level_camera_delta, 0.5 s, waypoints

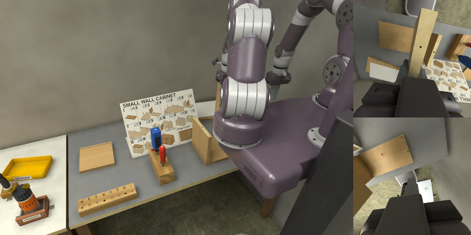R 462 536 942, 0 100 -1, 98 0 19, 0. L 221 509 912, -1 100 0, -93 -1 -37, 22. Base. Camera 1659, -1 57 82, 100 2 0

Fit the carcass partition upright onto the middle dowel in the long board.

R500500500500500500500 L566652545501501500478 B500500500
